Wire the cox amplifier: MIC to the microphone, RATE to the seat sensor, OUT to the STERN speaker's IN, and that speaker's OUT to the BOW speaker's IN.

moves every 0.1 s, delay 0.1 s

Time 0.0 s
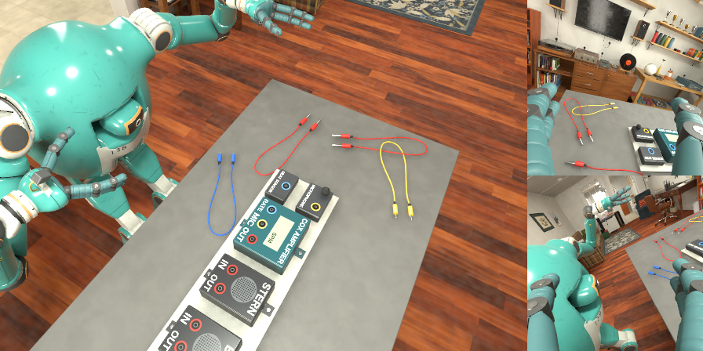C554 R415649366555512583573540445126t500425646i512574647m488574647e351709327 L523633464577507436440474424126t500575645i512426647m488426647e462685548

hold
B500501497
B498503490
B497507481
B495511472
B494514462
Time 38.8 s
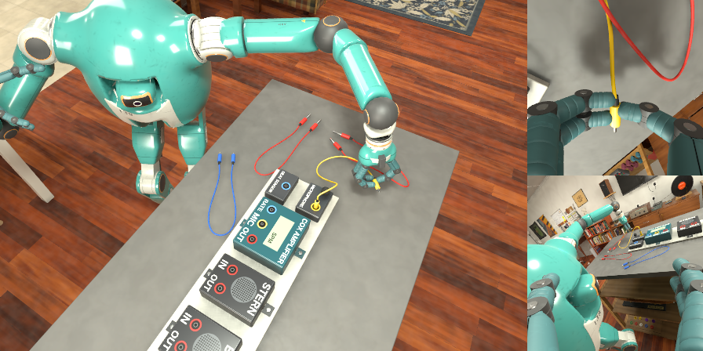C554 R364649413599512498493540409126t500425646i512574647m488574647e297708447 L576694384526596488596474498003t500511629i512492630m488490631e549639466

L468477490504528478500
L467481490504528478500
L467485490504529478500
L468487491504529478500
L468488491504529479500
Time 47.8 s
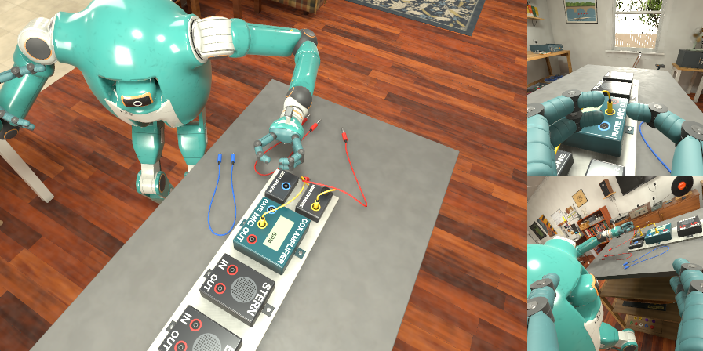C554 R364649413599512498493540409126t500425646i512574647m488574647e297709447 L509672383463505407407502537022t500520629i512481630m488481631e533688509

L501460505497518501500
L501463503498514501500
L500473501498508501500
L499485500499504500500
L500494500
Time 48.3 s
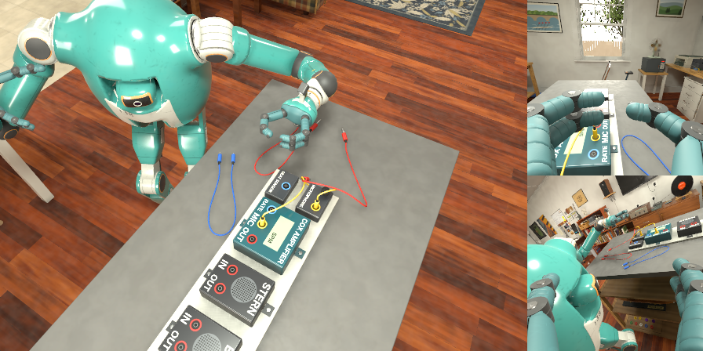C554 R364649413599512498493540409126t500425646i512574647m488574647e297709447 L509654385442501419419503558022t500520629i512481630m488481631e537689498

hold
hold
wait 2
B499501501
B494505507
B485512518
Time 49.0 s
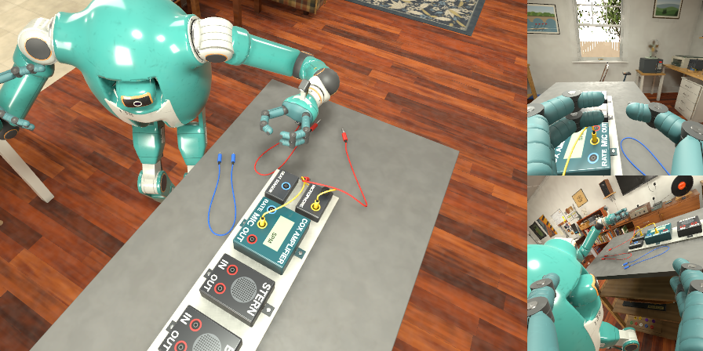C554 R364649413599512498493540409126t500425646i512574647m488574647e299709447 L510653386441501419419504559022t500520629i512481630m488481631e538689500

B474520529
B466526537
B463529541
B463528541
B465526538
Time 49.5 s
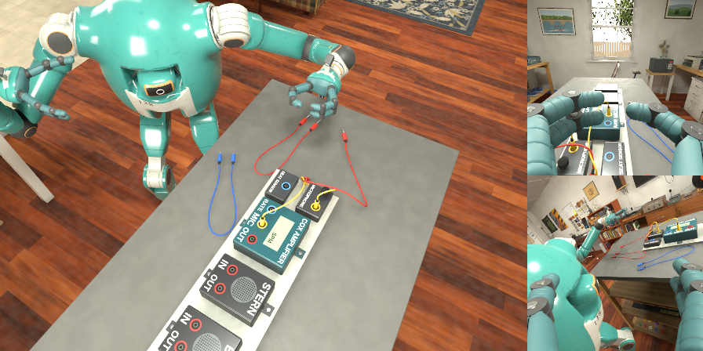C554 R384649423599512509503540408126t500425646i512574647m488574647e314709449 L531653412451501413413503549022t500520629i512481630m488481631e546689527

B471522532
B480515523
B491507511
hold
hold
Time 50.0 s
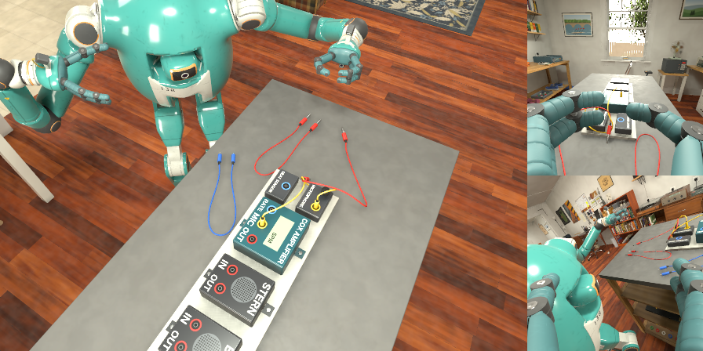C554 R401649435597513519513540409126t500425646i512574647m488574647e329709453 L549653439460501408408503540022t500520629i512481630m488481631e552689555

hold
hold
hold
hold
L497501498502503504500
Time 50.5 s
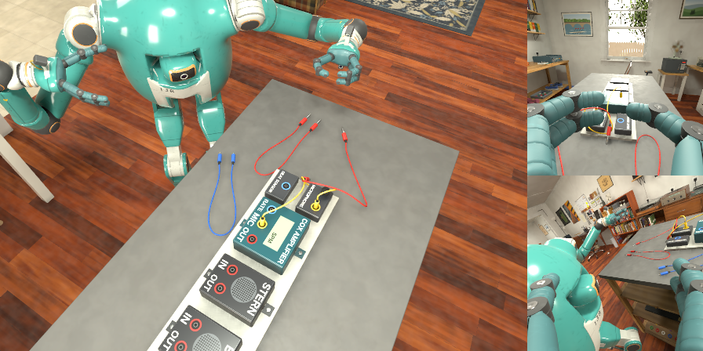C554 R401649434597512519513540409126t500425646i512574647m488574647e328709452 L548653438460501408409503540022t500520629i512481630m488481631e552689554

L493503498505506508500
L487505496510510513500
L481508494514514516500
L475511491519518518500
L470513489523521518500
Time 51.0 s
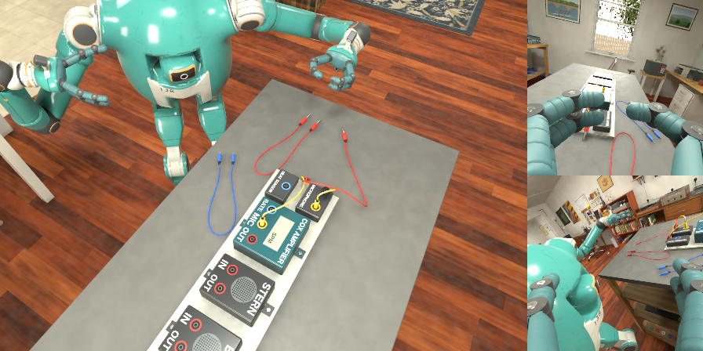C554 R401649434597512519513540409126t500425646i512574647m488574647e328709452 L541656436443506418419476554022t500520629i512481630m488481631e558683548

L465515488526522515500
L463517487528522511500e525463464
L460518486529522506500e524454457
L460517486529521501500
L466514489525516497500
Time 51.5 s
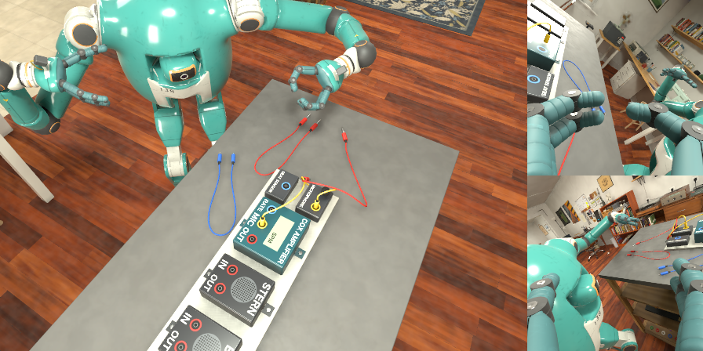C554 R401649434597512519513540409126t500425646i512574647m488574647e328708452 L520666430414525456452432555022t500520629i512481630m488481631e570662526

L473513491520511494500
L477512493516509493500
L480510494514507492500
L480510493514506491500
L477511493515505489500
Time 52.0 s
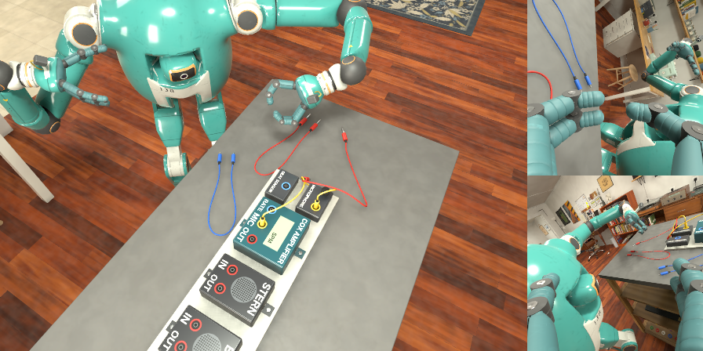C554 R401649434597512519513540409126t500425646i512574647m488574647e328708453 L507673427412546485452421538022t500520629i512481630m488481631e572649506

L474512492515505486500
L470515491516504481500
L465517489517503476500
L462519489516500471500
L461521489514497467500
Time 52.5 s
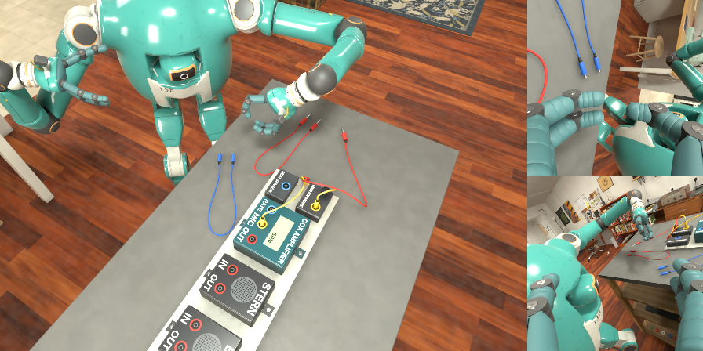C554 R401649434597513519513540409126t500425646i512574647m488574647e328708453 L491682422433574510429433519022t500520629i512481630m488481631e564654477

L463522491510493465500
L465524491506490464500
L471523493502489468500
L478522495499489473500
L486519497498492482500
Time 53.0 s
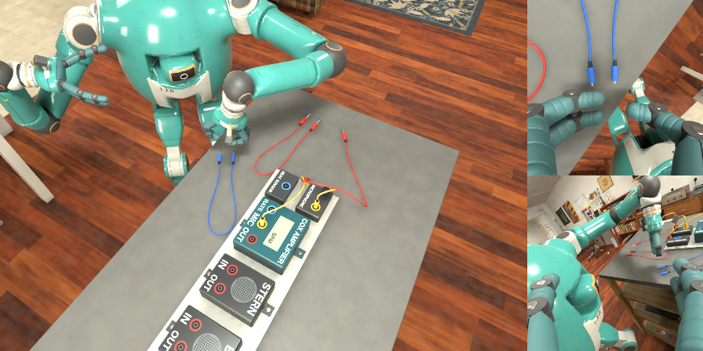C554 R401649434597512519513540409126t500425646i512574647m488574647e328708453 L475694418482597516402481500022t500520629i512481630m488481631e546650451

L493516498499496490500
L497511500500498496500
L499504500
hold
hold
